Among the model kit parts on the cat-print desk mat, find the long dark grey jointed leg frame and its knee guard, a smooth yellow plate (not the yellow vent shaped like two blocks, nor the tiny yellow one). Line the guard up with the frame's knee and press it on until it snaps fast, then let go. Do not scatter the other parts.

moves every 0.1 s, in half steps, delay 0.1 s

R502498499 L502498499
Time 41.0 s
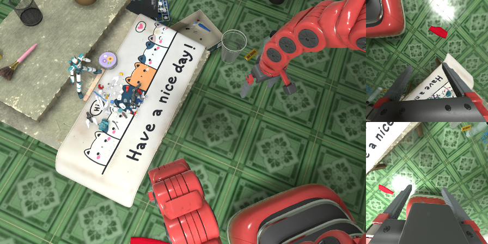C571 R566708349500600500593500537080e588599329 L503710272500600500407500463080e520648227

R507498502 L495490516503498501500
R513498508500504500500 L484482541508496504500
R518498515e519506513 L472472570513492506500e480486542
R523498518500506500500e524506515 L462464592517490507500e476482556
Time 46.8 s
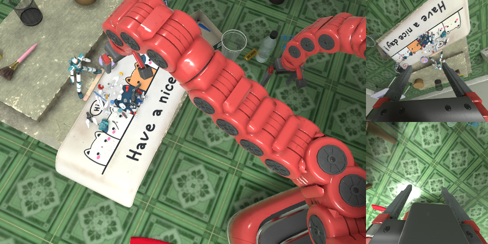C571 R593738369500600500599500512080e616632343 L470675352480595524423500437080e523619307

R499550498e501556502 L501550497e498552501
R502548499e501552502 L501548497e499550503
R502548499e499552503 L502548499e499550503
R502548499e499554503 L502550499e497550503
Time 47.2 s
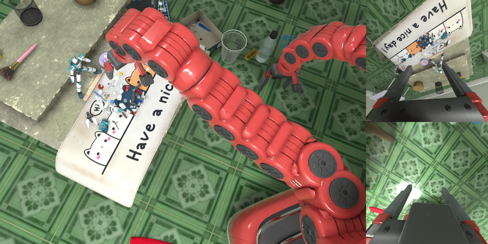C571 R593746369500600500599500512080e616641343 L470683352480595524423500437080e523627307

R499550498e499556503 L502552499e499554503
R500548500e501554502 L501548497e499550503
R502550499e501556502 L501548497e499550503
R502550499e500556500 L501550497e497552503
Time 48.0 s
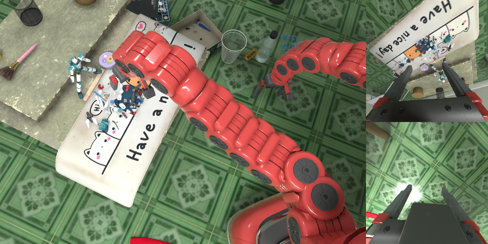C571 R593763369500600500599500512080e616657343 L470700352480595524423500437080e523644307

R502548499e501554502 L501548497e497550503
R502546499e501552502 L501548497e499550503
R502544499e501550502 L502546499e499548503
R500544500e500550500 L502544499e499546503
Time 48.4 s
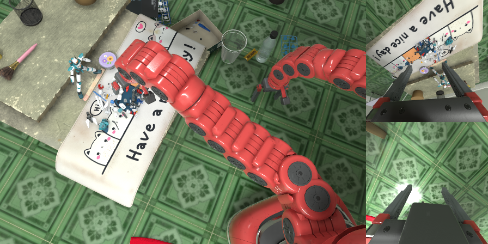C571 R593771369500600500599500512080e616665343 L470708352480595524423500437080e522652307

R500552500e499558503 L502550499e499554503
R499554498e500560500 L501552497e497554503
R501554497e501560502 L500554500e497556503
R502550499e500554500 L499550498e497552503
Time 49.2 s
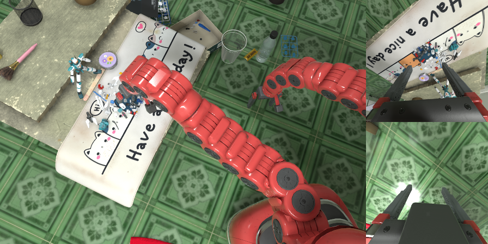C571 R593788369500600500599500512080e616682343 L470724352480595524423500437080e522668307

R500546500e500552500 L501546497e499548503
R500550500e500556500 L501550497e497552503
R502552499e500558500 L501554497e497556503
R502550499e500556500 L500550500e497554503
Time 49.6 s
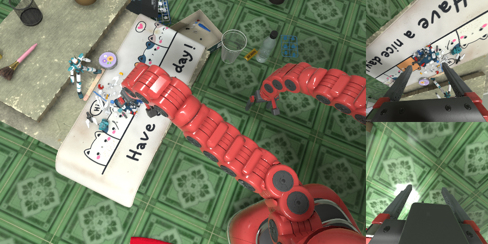C571 R593795369500600500599500512080e616690343 L470732352480595524423500437080e523676307

R502544499e501552497 L500544500e497550503
R499536498e502546499 L500536500e497542503
R499528498e502536499 L502526499e499532503
R499518498 L502516499e501522502
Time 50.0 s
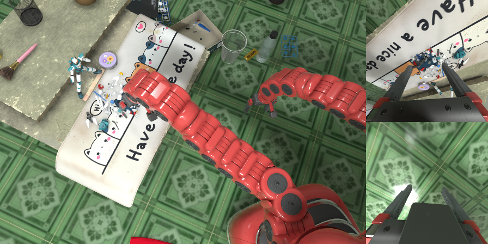C571 R593802370500600500599500512080e616697343 L470740352480595524423500437080e522684307

Re499516503 Le499510503
hold
R502502499
hold
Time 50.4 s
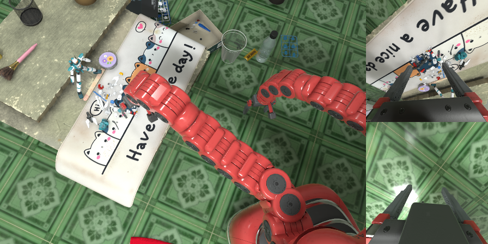C571 R593804369500600500599500512080e616700343 L470741352480595524423500437080e522687307

hold
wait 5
L501498502502496499495
L496498508510478497500
L493498517518458492492
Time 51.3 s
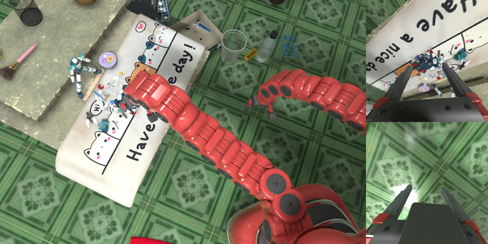C571 R593804369500600500599500512080e617700343 L470741352480595524423500436076e523687307

L489500525530434488500
Re498502501 L487500531541418483491e511510494
L483498539548408478500e510514491
Re497502503 L483500539552404471492e507526489
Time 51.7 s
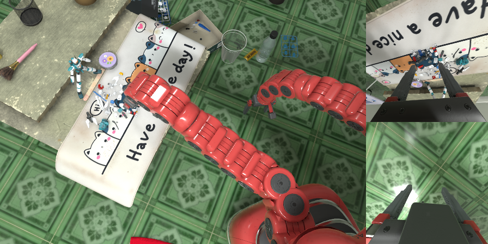C571 R593804369500600500599500512080e617700343 L468741356477593530444513418059e524686307

L482498542555404468500e505522488
L482500542557404463492e501526489
Re497502503 L482500542560406458500e498528488
Re497500505 L482498542561408453492e494528487
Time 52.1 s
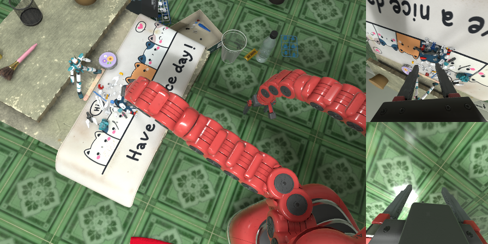C571 R593805369500600500599500512080e616701343 L465742362474587543495543410043e525689306

Re499500503 L479498540561410447500e491528486
Re501502502 L480498544561414443492e490522488
L480496542562416438500e489518491
L480498542563420436496e484516490
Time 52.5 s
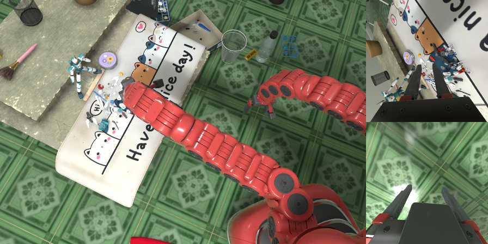C571 R593805369500600500599500512080e616700343 L462743369472578555548561437027e523693304

L482502542560426432500e478520490
Re497502505 L480504542558434433500e470520493
L479514545554442432500e460524494
L481524546548450434500e455520498
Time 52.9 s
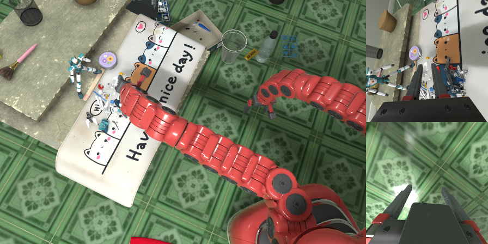C571 R593804370500600500599500512080e616700343 L459743375473568568585550484023e520695302

Re499502503 L480524544546458439500e446514496
L483526539539466444500e446512496
L484522530532472454500
L490518522522480464500
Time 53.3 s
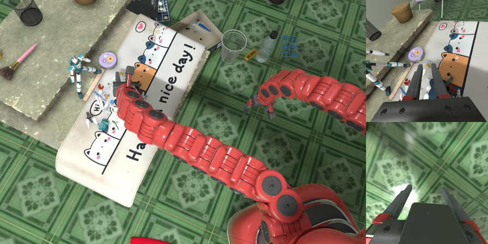C571 R593805369500600500599500511080e616700343 L456747383477559577597518515023e513697302

L492510513514488479500
hold
L501502502
hold
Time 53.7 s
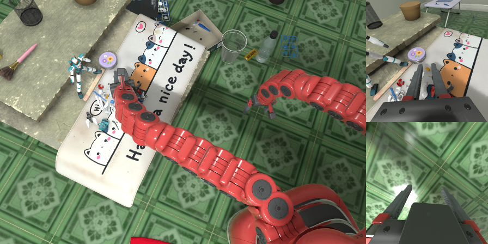C571 R593804369500600500599500511080e616700343 L455750386479555581597501525023e508699301

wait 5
L501496497
L502498499
L498508507503502501500
L497522516503504501500
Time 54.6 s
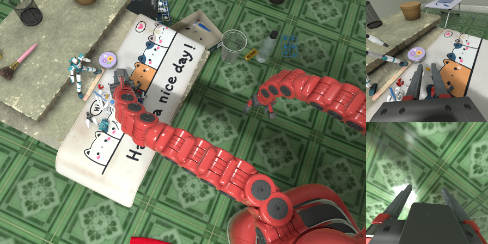C571 R593804369500600500599500512080e616700343 L455750386479555581597500525023e508699301

L495530518504506501500
L500528519504506501500
L502522512
L504516505
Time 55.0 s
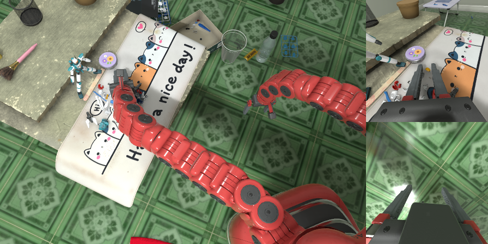C571 R593804369500600500599500512080e616700343 L454755389481554582597501522023e505705301

hold
L502500499
hold
hold
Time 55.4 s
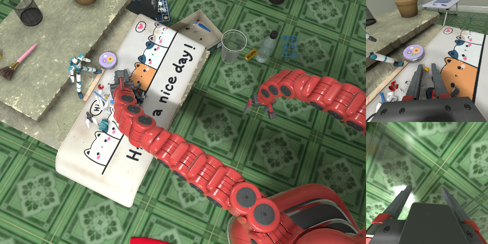C571 R593805369500600500599500512080e616700343 L454757389481553583598500522023e504708300

hold
L501496497
hold
hold
L502496499500500500497
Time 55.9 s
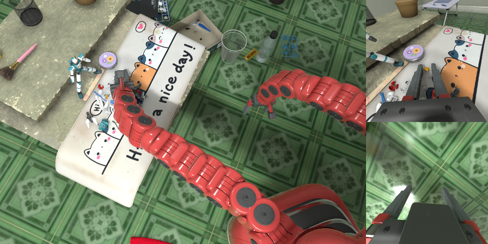C571 R593805369500600500599500512080e616700343 L454757389481553583598500522023e504709300

L502498499500500500496
hold
L502496499500500500497
L504496499
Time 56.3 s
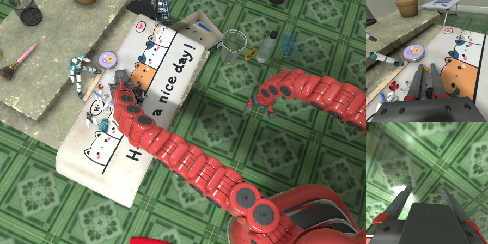C571 R593804369500600500599500512080e616700343 L454757389481553583598500522019e503709300

L501496497500500500497
hold
hold
L504496499
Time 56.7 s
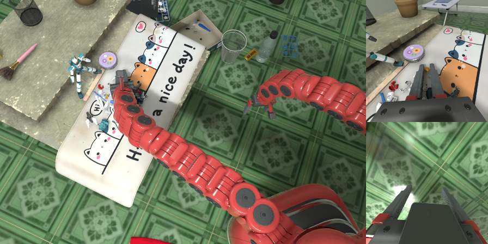C571 R593805369500600500599500512080e616700343 L454757389481553583598500522014e503708300

hold
hold
hold
hold
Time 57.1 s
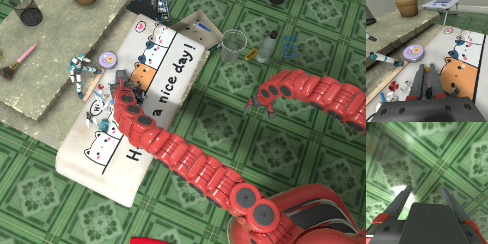C571 R593805369500600500599500512080e616700343 L454757389481553583598500522014e503708300

L509492501500498500500
L518486503498496501500e531490517
Re499500503 L538482507496490499500e563470532
Re499502503 L557484509496484499500e586456540
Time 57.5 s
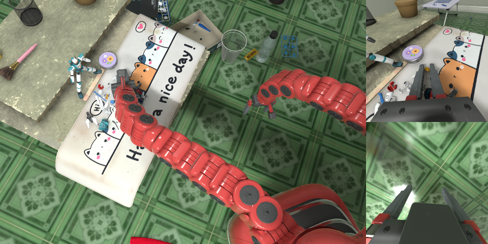C571 R593805370500600500599500511080e616700343 L456756390481554582597500523014e505708301

L580488514493480498500e615454545
L600494518491474497500e630458547
L614498520488470495500e643472547
L621502522488468495500e653484544
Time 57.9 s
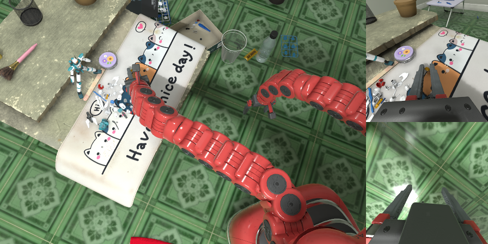C571 R593805369500600500599500512080e616700343 L467754392473556578594500533014e520702307

L621504522488468495500e651498540
L616506520491468497500e639498535
L600506518493472498500e619502529
R499498498 L578504515496478499500
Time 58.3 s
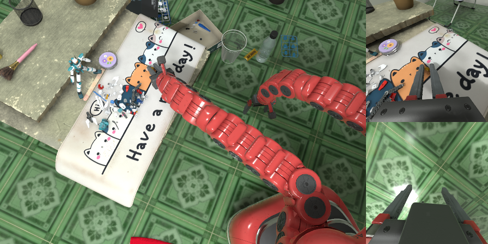C571 R593804369500600500599500512080e616700343 L485755395463562569588500547014e543700313

L551504509497484499500
L532504507
hold
hold
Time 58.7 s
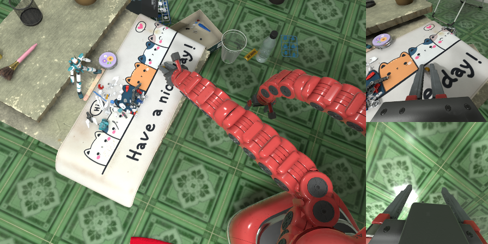C571 R593805369500600500599500512080e616700343 L493756397458563565584499554014e554701316

L502498499498498501500
hold
hold
hold
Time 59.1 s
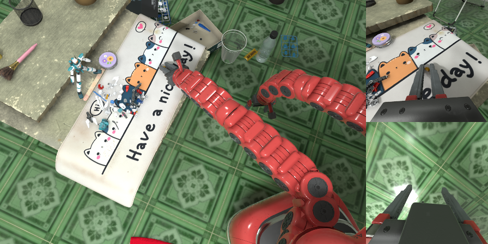C571 R593805369500600500599500511080e616700343 L494757397457563564583500555014e555702316

R502498499
hold
hold
L502498499500500500509
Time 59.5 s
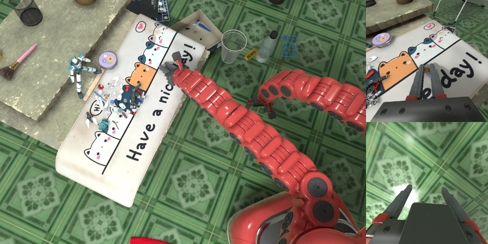C571 R593805369500600500599500512080e616700343 L494757397457563564583500555014e555702316

hold
R500496500
hold
hold
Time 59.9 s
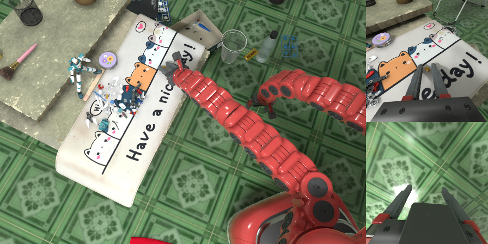C571 R593805369500600500599500512080e616700343 L494757397457564564583500555023e556702316

hold
Re501502502 L499492498500510500500e486504494
Re499502503 L497486497497522499500e472520486
Re499502503 L499484496495542497500e444532476
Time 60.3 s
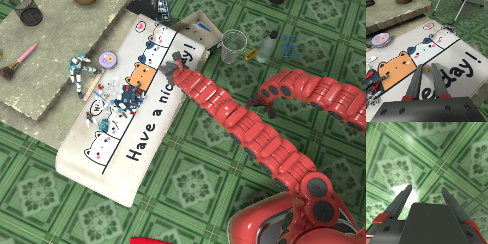C571 R593804369500600500599500512080e616700343 L494756397458564565584500554023e555702316

Re499502503 L504488499492560496500e414534473
L506490500492576496500e383526476
L511494501492584496500e364516483
L510498497492584496500
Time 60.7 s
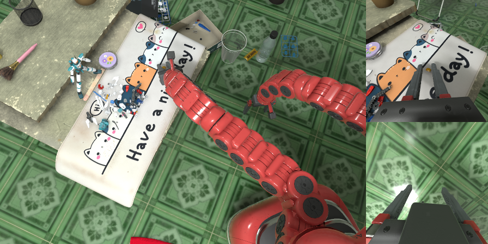C571 R593804369500600500599500512080e616700343 L494755397479567571596501527023e545706313

L508498498493578498500
R499498498 L505498496495562497500
L503500497497544499500
L501500496498526501500
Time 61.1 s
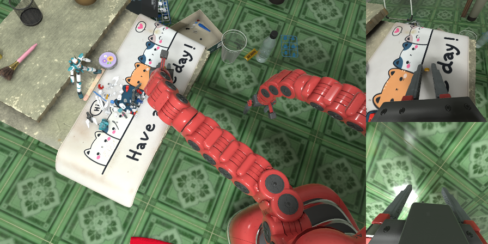C571 R593804369500600500599500511080e616700343 L495756397508571570599500489023e525705312

R500498500 L499502496500514500500
hold
hold
hold
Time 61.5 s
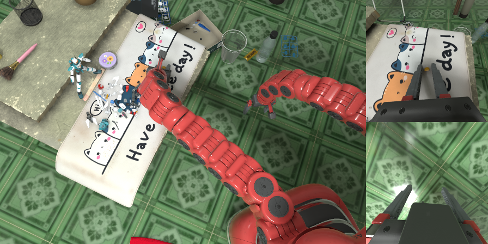C571 R593805369500600500599500512080e616700343 L495757397513571569598500481023e519703312

hold
L502496499
hold
hold
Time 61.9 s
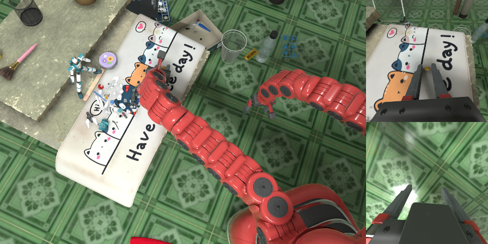C571 R593805370500600500599500512080e616700343 L495757397514571569598500481023e518703312

R499496498
hold
L501496497500500500492
hold
hold
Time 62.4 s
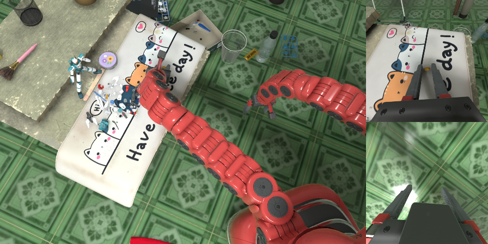C571 R593804369500600500599500512080e616700343 L495757397514571569598500481023e518703312

L502496499500500500493
R502498499
L500498500500500500494
hold
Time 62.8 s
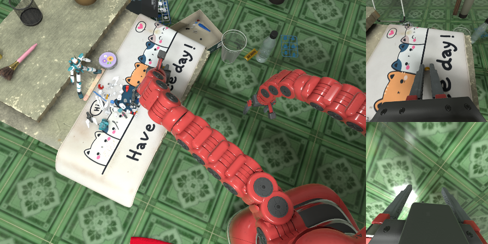C571 R593804369500600500599500512080e616700343 L495757397514571569598500481013e518703312

hold
L501496497
hold
hold
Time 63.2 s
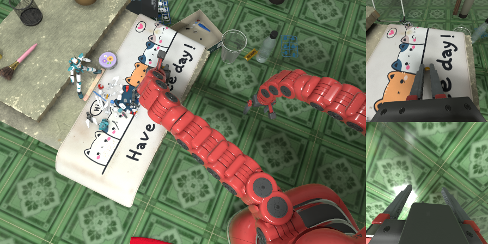C571 R593804369500600500599500512080e616700343 L495757397514571569598500481013e518702312

hold
hold
L498488494
L492480488502498499500
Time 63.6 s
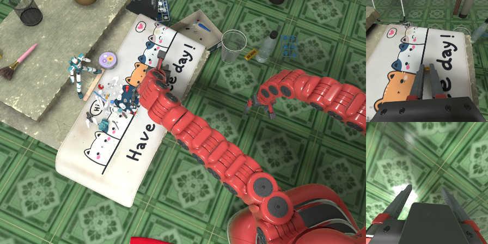C571 R593804369500600500599500512080e616700343 L495757397514571569598500481013e518703312

L479470475504496499500
L466468460506492498500
L452468442508490499500
L438472430510488499500
